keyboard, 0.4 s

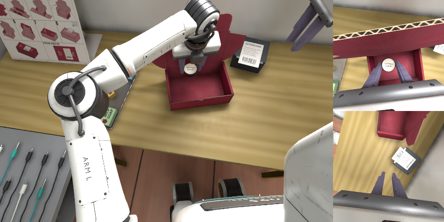R 360 440 400, 0 100 2, -12 -1 99, 26. L 46 523 384, -3 98 20, 99 0 11, 50. Base. Camera 643, -7 92 39, 100 8 0

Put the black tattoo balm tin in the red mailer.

L> d24 f13 w8 x3
